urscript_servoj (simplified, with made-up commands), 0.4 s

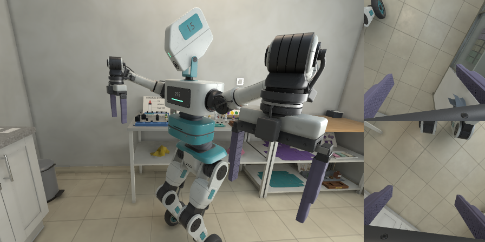R joints 114 32 -92 100 -68 97 -111, 424 -118 237, 0 0 -100, 0 100 0, 128. L joints -12 115 11 72 114 -95 -12, 386 599 244, 0 0 -100, 0 100 0, 128. Torso joints 317. Base. Camera 703 714 469, -61 -74 -28, -78 63 4
right: servoj([1.9923, 0.5583, -1.6103, 1.7448, -1.1860, 1.6870, -1.9379])
right: rq_move(0)
left: servoj([-0.2119, 2.0079, 0.1844, 1.2588, 1.9922, -1.6548, -0.2060])
left: rq_move(0)
set_torso([0.317])
set_base([0.000, 0.000, 0.0000])

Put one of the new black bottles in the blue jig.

right: servoj([1.9945, 0.5621, -1.6088, 1.7517, -1.1848, 1.6867, -1.9341])
left: servoj([-0.1981, 2.0041, 0.1792, 1.2667, 1.9873, -1.6584, -0.2022])
set_base([-0.020, 0.000, -0.0340])
